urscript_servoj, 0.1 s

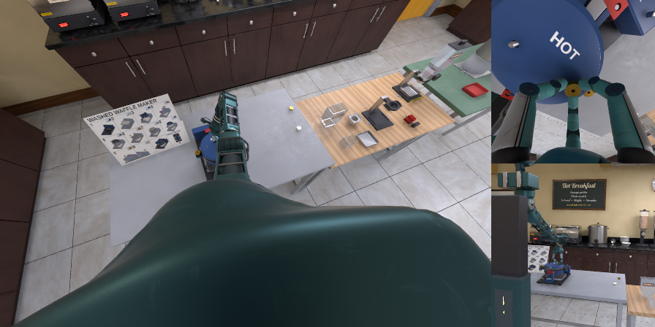R joints 11 46 42 30 -103 65, 589 -59 169, 4 -11 -99, 28 -95 12, 22, tips 0 -19 152, 16 9 151, -16 10 152. Torso joints 828. Base. Camera 89 -18 901, 41 -13 -90, -30 -95 0
servoj([0.1916, 0.8039, 0.7314, 0.5242, -1.7951, 1.1405])
rq_move(218)
set_thumb([0.000, -0.019, 0.152])
set_index([0.016, 0.009, 0.151])
set_middle([-0.016, 0.010, 0.152])
set_torso([0.828])
set_base([0.000, 0.000, 0.0000])

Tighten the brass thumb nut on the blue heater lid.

servoj([0.2043, 0.6972, 0.9405, 0.5903, -1.6201, 1.6087])
rq_move(243)
set_thumb([0.000, -0.006, 0.146])
set_index([0.002, 0.001, 0.143])
set_middle([0.000, 0.000, 0.142])
set_base([0.000, 0.000, 0.0002])
